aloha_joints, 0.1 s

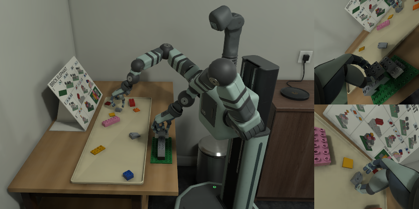R joints 143 66 37 113 69 19 -18, 475 -423 823, -1 0 -100, 83 -56 -1, 42, tips 13 12 104, 20 67 105, 5 67 105, -8 34 55. L joints 150 12 69 139 51 4 21, 348 -5 890, -1 -6 -100, -95 32 -1, 26, tips 13 -21 104, 20 -59 105, 6 -59 105, -9 -36 47. Torso joints 572. Base. Camera 674 980 1586, -26 -84 -48, -96 29 0
[2.609, 0.211, 1.206, 2.431, 0.888, 0.066, 0.362, 0.32, 0.013, -0.021, 0.104, 0.020, -0.059, 0.105, 0.006, -0.059, 0.105, -0.009, -0.036, 0.047, 2.500, 1.160, 0.641, 1.967, 1.211, 0.328, -0.318, 0.52, 0.013, 0.012, 0.104, 0.020, 0.067, 0.105, 0.005, 0.067, 0.105, -0.008, 0.034, 0.055, 0.572, 0.000, 0.000, 0.000]

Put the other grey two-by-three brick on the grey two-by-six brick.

[2.560, 0.287, 1.196, 2.460, 0.866, 0.123, 0.345, 0.13, 0.016, -0.048, 0.094, 0.019, -0.046, 0.102, 0.005, -0.045, 0.100, -0.009, -0.037, 0.047, 2.497, 1.160, 0.640, 1.967, 1.207, 0.331, -0.318, 0.52, 0.013, 0.012, 0.104, 0.020, 0.067, 0.105, 0.005, 0.067, 0.105, -0.008, 0.034, 0.055, 0.573, 0.000, 0.000, 0.000]
